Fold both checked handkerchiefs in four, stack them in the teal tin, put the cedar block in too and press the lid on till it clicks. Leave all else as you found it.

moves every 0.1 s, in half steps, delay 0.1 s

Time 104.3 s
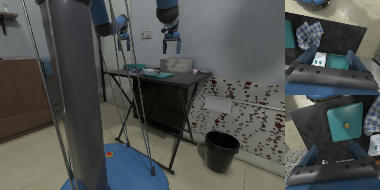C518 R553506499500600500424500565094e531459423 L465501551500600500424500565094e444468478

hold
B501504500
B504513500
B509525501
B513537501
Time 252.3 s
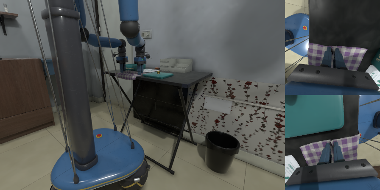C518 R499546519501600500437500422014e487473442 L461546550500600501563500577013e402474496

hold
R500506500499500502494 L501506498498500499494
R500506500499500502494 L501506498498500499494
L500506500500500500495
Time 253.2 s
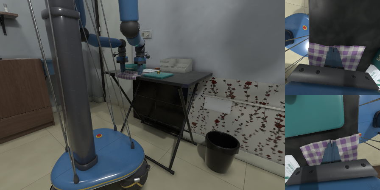C518 R499546519500600500437500422002e487473442 L461546549500600501563499577002e402474496

hold
hold
hold
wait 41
R503492503 L503492505
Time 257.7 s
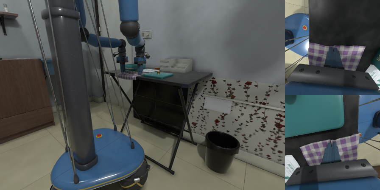C518 R499546519500600500437500422002e487473442 L461546549500600501563499577002e402474496

R508474509 L507474510
R516448517 L513448518
R523428521502498499500 L519428526500498500500
R534416535508500494500 L530416540507498496500
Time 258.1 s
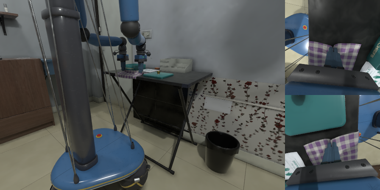C518 R501538522500600500437500422002e488473444 L463538553500600500563499577002e405474499

R542412548517502486500 L541412551516500488500
R547418555528502477500 L550418558528502477500
R545430553538502469500 L548432558538502469500
R522468525539502467500 L523468528541502466500
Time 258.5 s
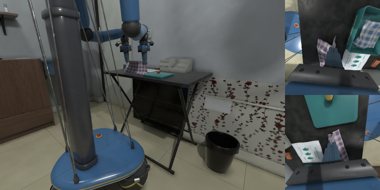C518 R510521531510599513437516424002e488472445 L471521563510599512562484576002e407474501

R494510492536500469500 L494508492538500469500
R471542465530498475500 L471540465530500475500
R459560449522500481500 L459562449522500481500
R457570448514500487500 L457570446514500487500
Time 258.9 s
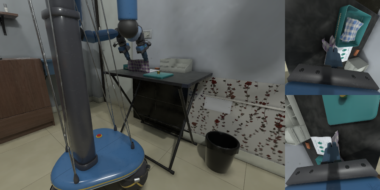C518 R510521531531587538444549433002e485474430 L472521563531587538556451567002e393473489

R459572453508500494500 L460570451509502492500
R463566456504500499500 L461566455
R465558457 L463560456
R470544460500500500500 L468546460
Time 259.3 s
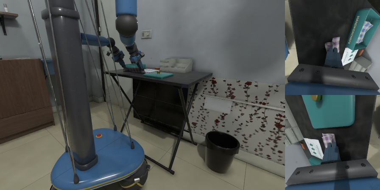C518 R501536520537582544448557437002e486473416 L463536552537582544553443563002e379470478

R476532468500500500510 L473532469500500500510
R485518481 L484516483
R494506492500500500520 L494504492500500500520
R497500497 L497500495
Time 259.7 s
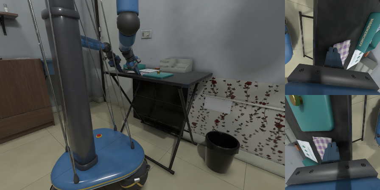C518 R495543513537582544448558437002e488473412 L457543545537582544552443563002e374467476

R493496494497500503500 L494498492497498503500
R483488480487500511500 L483488480488498511500
R476476468476500518500 L473476469477500521500
R482452476468500526500 L481454478467500528500
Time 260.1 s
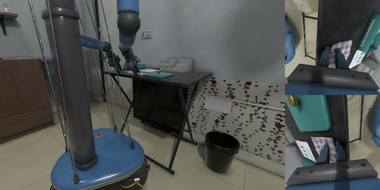C518 R493541510532587538444550434022e488472411 L454541542531587539555450567022e373467476

R493432490460500532500 L494434492460500532500
R508434500466504530500 L508438500466492525500
R524448503481510522500 L517458505477482516508
R542460500489520516500 L524472503485468510500
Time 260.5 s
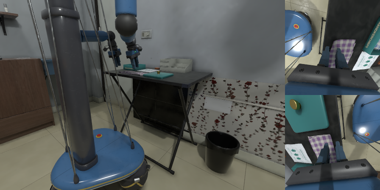C518 R492530508515597517437523426022e485473418 L453530540514597518560477577022e381470480

R554466493494528513500 L532476499488454507517
R567470486497534512500 L538480496490442505500
R575472484499542510500 L545482496491432504512
R584476484504546509500 L549486495491424502500
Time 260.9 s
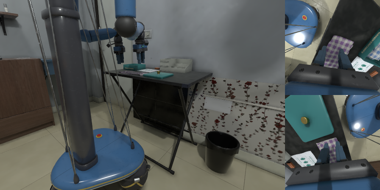C518 R503522506506599510421511439022e484474423 L460525540504599511532488594039e392473489

R590478484505548510500 L554488495492420500510
R593478481506550508500 L554488493494418498500
R593478481506550508500 L554486493494416498508
R586478483507548506500 L552486494493420496500
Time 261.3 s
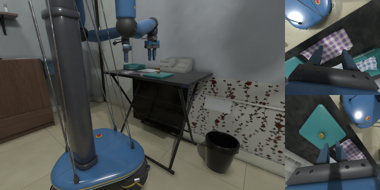C518 R525516502502599513403505477022e485474428 L473522539498600505465494594064e406474498

R579478485507544506500 L549488495493428496500
R558482487505532506500 L535490495495446496500
R535488493503518503500 L521492498497468497500
R517494499500508500500 L511496499499484498500
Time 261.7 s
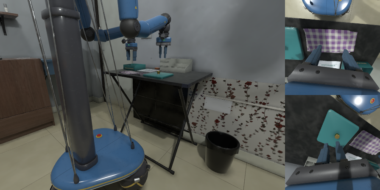C518 R540512499501599517400500506022e489474431 L482519538499600500426499567066e413473501

R504498499 L502498499501494498503
hold
hold
hold
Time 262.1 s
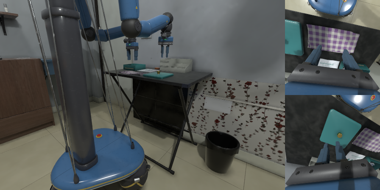C518 R542511499501599517400500508022e489474432 L483519537500600500423500563066e413473501

hold
hold
L498512499
L498526499
